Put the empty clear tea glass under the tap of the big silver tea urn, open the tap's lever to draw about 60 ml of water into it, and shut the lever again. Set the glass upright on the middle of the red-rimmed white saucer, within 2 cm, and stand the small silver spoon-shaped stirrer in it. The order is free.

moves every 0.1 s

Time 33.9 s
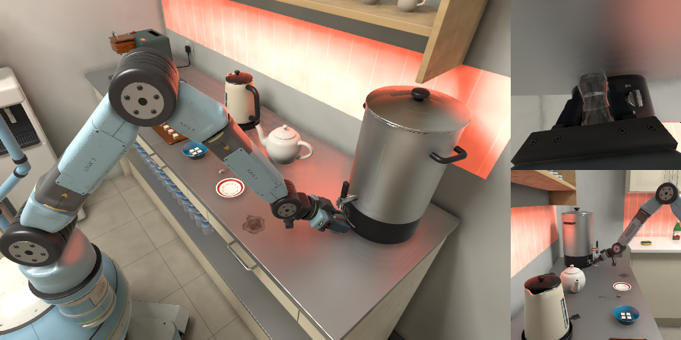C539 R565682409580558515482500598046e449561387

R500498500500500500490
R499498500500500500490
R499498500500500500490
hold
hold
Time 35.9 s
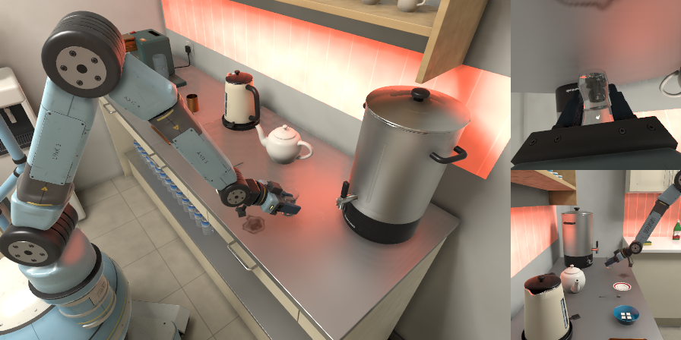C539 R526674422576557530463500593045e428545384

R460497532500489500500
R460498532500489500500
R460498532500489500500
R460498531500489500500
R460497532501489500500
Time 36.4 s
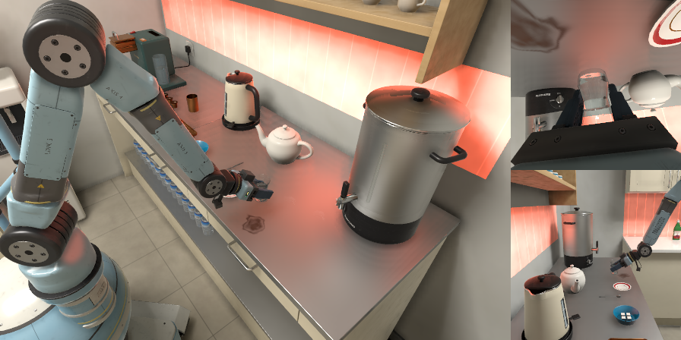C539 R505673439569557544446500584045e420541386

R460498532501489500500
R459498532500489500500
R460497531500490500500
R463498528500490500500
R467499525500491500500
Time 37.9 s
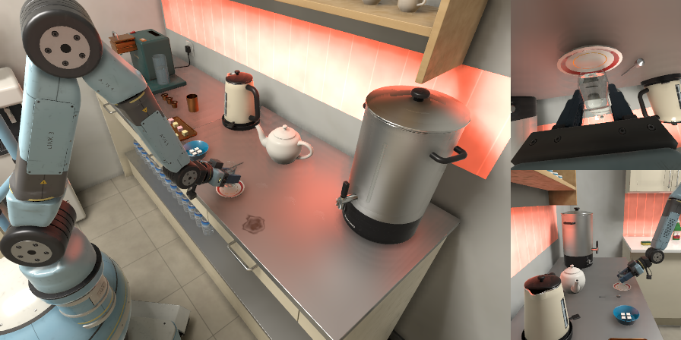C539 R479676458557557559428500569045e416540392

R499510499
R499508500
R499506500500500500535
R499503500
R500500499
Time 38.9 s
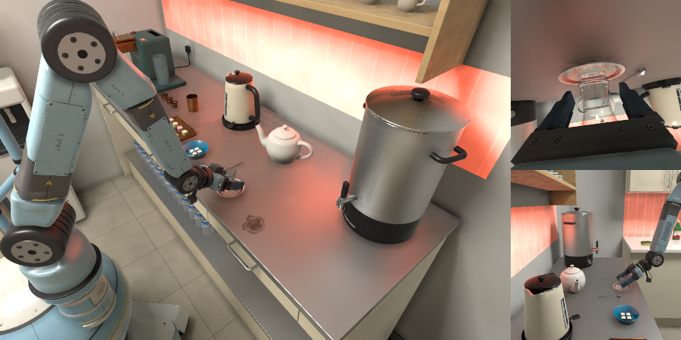C539 R479680458557557559428500569080e421542394

R498488498
R496476497
R494462495
R494454495500500501460
R494452496498500502460
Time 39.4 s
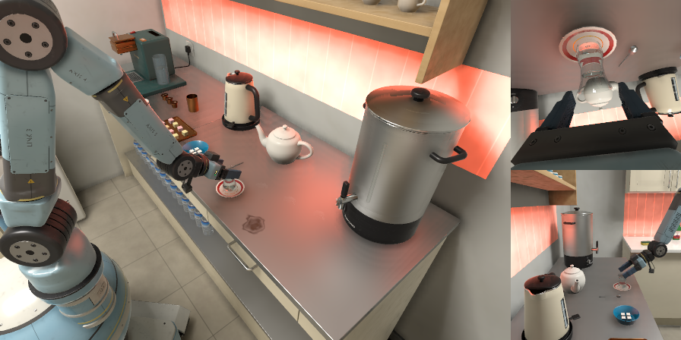C539 R477664456556558559428500569073e404535388

R495459502496500504460
R499480512492501508465
R504501520489502512500
R506513525487502515500
R505514525487502515500
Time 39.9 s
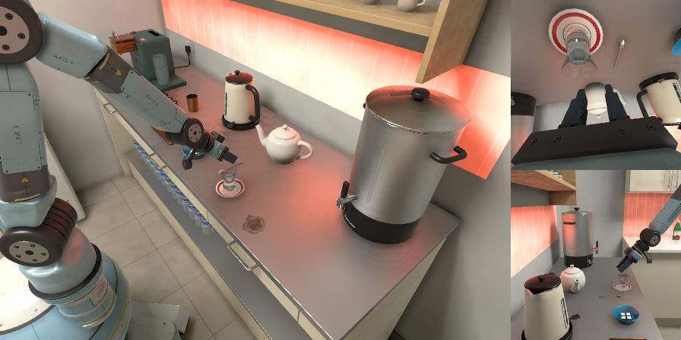C539 R477660464545577546430499571034e395532387

R504514524487501514500
R504514524487501514500
R504513524486502515500
R504513525486502515500
R504513524487502514500e542522519
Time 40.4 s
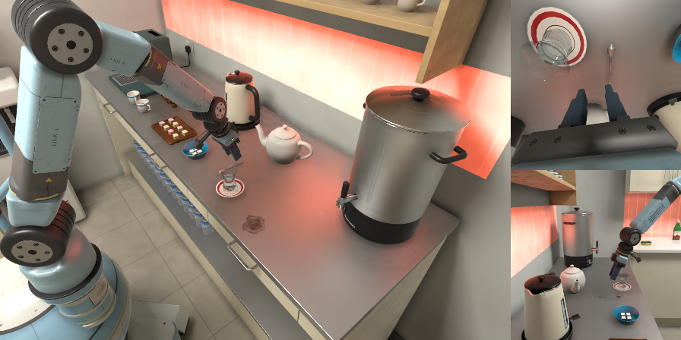C539 R480668477523594523432499573034e413539395

R504513523487502514500
R504512523487502514500
R504511523488501514500
R503508518490501511500
R501505512493501507500
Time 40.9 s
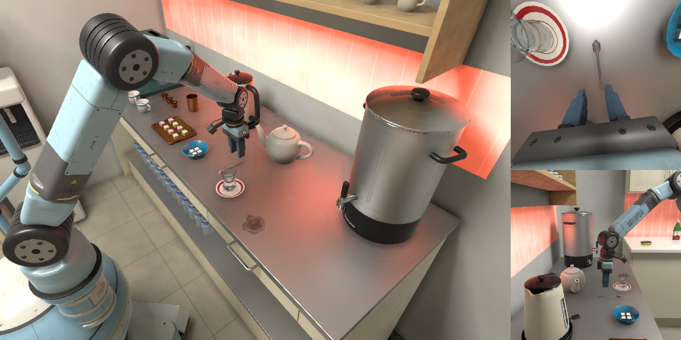C539 R482674488502600502434500575034e432552407

R499502506496501503500
R500500502499500501500
hold
hold
hold
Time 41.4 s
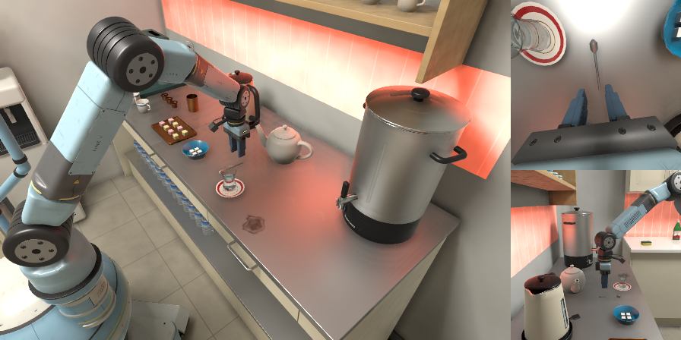C539 R482674489500600500434500575034e435554409

R502506503500502500492
R505514506500503500500
R506521509500503500500
R506524508500503500500
R504523506500503500500
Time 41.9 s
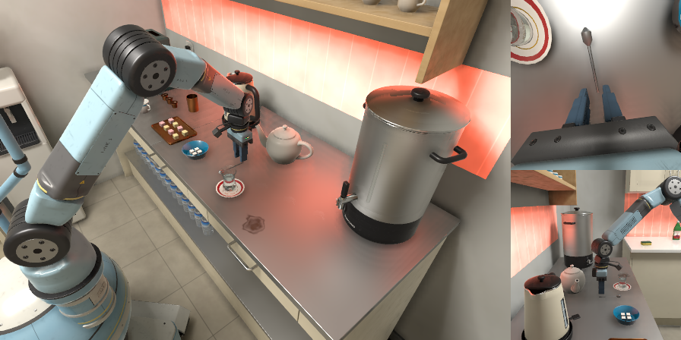C539 R484684492500600500438500579026e439559414

R502519502
R499513501
R499509500
R499504500
hold
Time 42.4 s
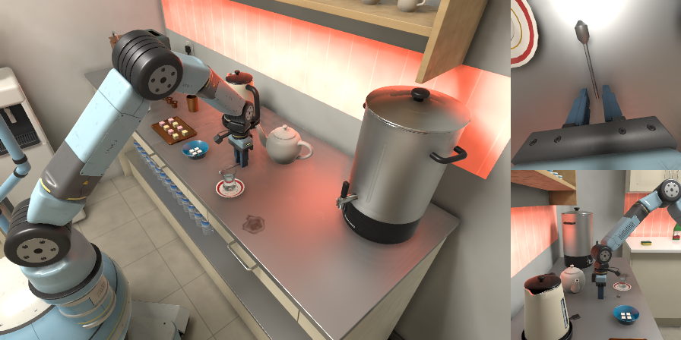C539 R484690493500600500439500579026e442562417

hold
R500498500500500500474
hold
hold
hold
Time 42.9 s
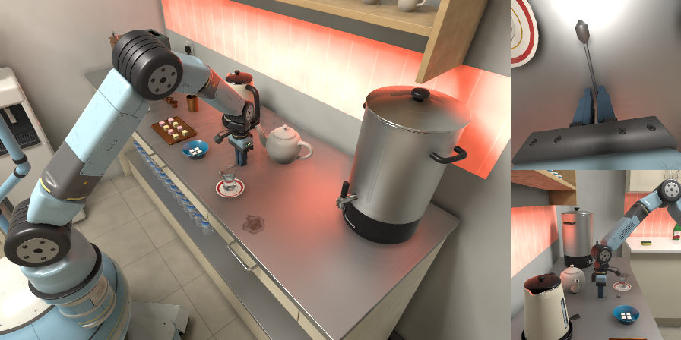C539 R485690493500600500439500579007e442562416

hold
hold
R499497500
R499487500
R500475500500501499500
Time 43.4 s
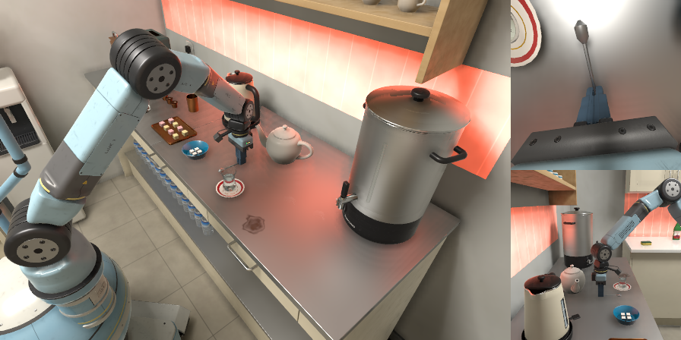C539 R484687493500600500439500579004e441562416

R501462499500503495500
R501456498500506491500
R501463498500510487500
R503477498500512485500
R503485498499512485500
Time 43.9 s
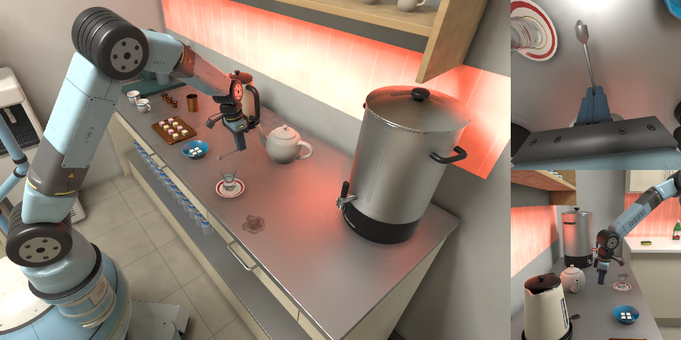C539 R486671492520598499453510588004e426550415

R503485497499512484500
R502485496500512484500
R502484496500512484500
R502485495500512484500
R502485494500512484500e478494510
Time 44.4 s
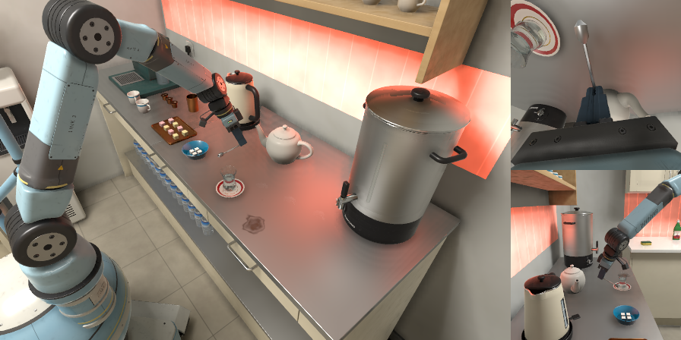C539 R487663490546589492477520595004e411545421

R501484491500512484500e479495508
R500483488500513484500e480495507
R498482486500513484500
R499482483499513484500
R498481480499512484500
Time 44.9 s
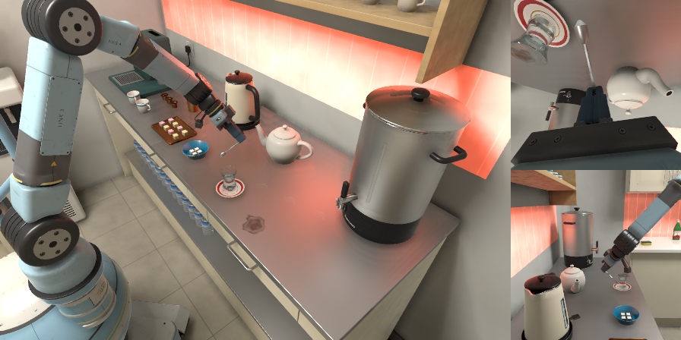C539 R487655482566573480506522597004e400542424

R497481478500512484500
R495481475500512484500
R495481473500513484500
R494480471500513484500
R494480470499513484500
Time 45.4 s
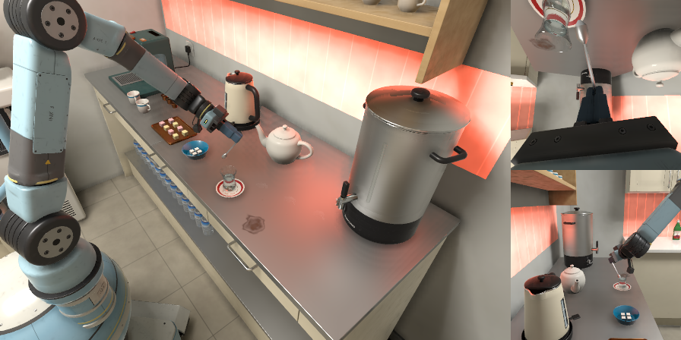C539 R485645468578552464533515593004e393539423

R493480469499512484500
R493480470500512484500
R493479470500513484500
R493480472499512485500
R494485477499510488500
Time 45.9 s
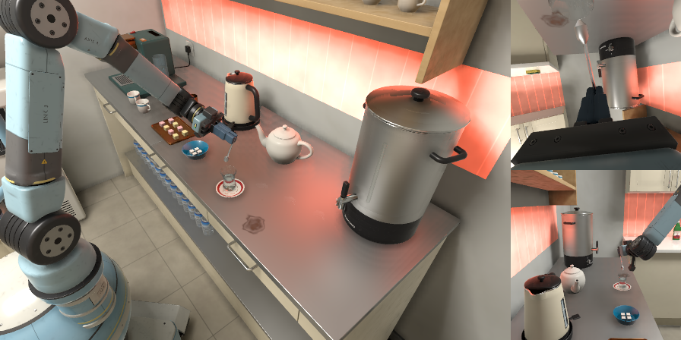C539 R482635453580530447554503584004e389538422

R496489484500507492500
R497494493500503496500
R498497498500501498500
hold
R500499500
